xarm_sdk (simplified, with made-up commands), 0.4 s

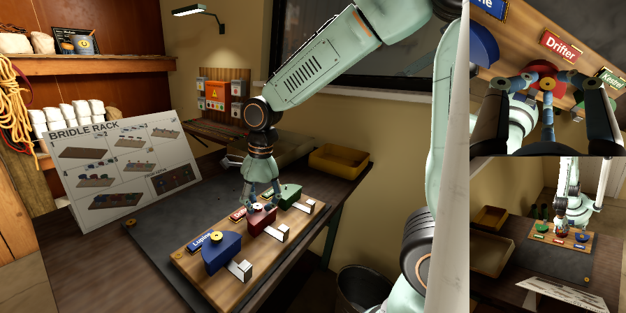R 314 86 90, 0 0 -100, 21 -98 0, 36, tips 0 -26 146, 23 13 147, -22 13 147. Base. Camera -48 410 446, 75 -52 -41, -56 -83 0
arm.set_servo_cartesian([314.3, 86.0, 90.2, 179.8, 0.0, 11.9])
arm.set_gripper_position(217)
arm.move_thumb(0.0, -26.1, 146.4)
arm.move_index(22.9, 12.7, 146.5)
arm.move_middle(-22.5, 13.2, 146.7)
base.move(0.0, 0.0, 0.0)

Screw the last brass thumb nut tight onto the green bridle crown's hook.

arm.set_servo_cartesian([336.5, 116.7, 116.8, 179.4, -4.7, 21.5])
arm.set_gripper_position(225)
arm.move_thumb(0.0, -26.7, 146.4)
arm.move_index(23.0, 13.7, 146.5)
arm.move_middle(-23.3, 13.5, 146.7)
base.move(-0.1, 0.1, 0.0)
